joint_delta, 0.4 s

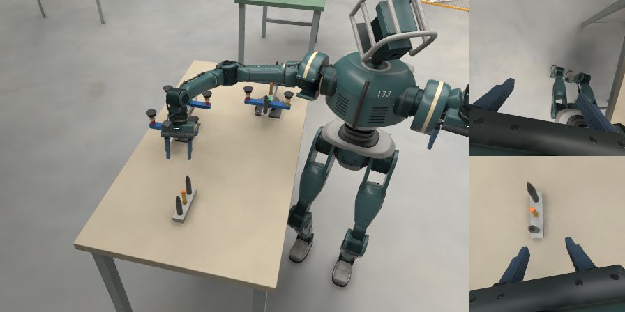R joints 76 72 -64 73 91 -81 153, 528 -509 159, 34 16 -93, 44 -90 1, 64. L joints 3 123 30 120 -45 97 -139, 289 300 344, 0 0 -100, 0 -100 0, 110. Torso joints 406. Base. Camera 1315 143 1065, -65 -35 -67, -48 88 1

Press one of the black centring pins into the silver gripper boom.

R509411496467475480483500 B500500500
